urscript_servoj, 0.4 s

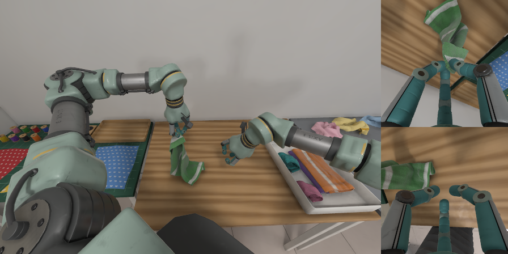R joints 91 1 -100 84 -112 67 -19, 507 165 960, 13 38 -92, -5 -92 -39, 20, tips 0 -18 146, 15 9 146, -16 9 147. L joints 111 69 -104 120 -122 106 -155, 428 365 1043, 14 3 -99, -98 -15 -14, 2, tips 0 17 147, 4 -1 148, -6 -2 149. Torso joints 395. Base. Head 37 39. Camera 94 55 1441, 62 47 -63, 61 -80 0
servoj([1.5942, 0.0221, -1.7382, 1.4714, -1.9549, 1.1748, -0.3393]) # right
rq_move(219) # right
set_thumb([0.000, -0.018, 0.146]) # right
set_index([0.015, 0.009, 0.146]) # right
set_middle([-0.016, 0.009, 0.147]) # right
servoj([1.9309, 1.2094, -1.8077, 2.0934, -2.1329, 1.8574, -2.7026]) # left
rq_move(251) # left
set_thumb([0.000, 0.017, 0.147]) # left
set_index([0.004, -0.001, 0.148]) # left
set_middle([-0.006, -0.002, 0.149]) # left
set_torso([0.395])
set_base([0.000, 0.000, 0.0000])
set_head([0.6504, 0.6819])

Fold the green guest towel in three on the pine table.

servoj([1.5312, -0.0315, -1.7637, 1.4965, -1.9880, 1.1403, -0.3141]) # right
servoj([1.9068, 1.2779, -1.8051, 2.1153, -2.1247, 1.8151, -2.7099]) # left
rq_move(221) # left
set_thumb([0.000, -0.001, 0.138]) # left
set_index([-0.022, 0.013, 0.128]) # left
set_middle([0.022, 0.013, 0.128]) # left
set_base([0.000, 0.000, -0.0003])
set_head([0.6488, 0.6824])
